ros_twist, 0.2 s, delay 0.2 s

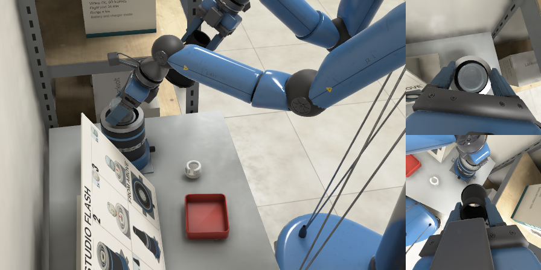R 535 -88 297, 53 13 -84, 79 -45 43, 52. L 714 24 173, 57 -5 -82, -8 -100 0, 80. Camera 446 1050 1029, 4 -74 -67, -100 -8 3

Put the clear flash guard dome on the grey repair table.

right_twist: {linear: {x: 0.000, y: 0.000, z: 0.000}, angular: {x: 0.00, y: 0.00, z: 0.00}}
right_gripper: {position: 0.043}
left_twist: {linear: {x: -0.001, y: 0.003, z: -0.003}, angular: {x: 0.00, y: 0.00, z: 0.00}}
left_gripper: {position: 0.040}
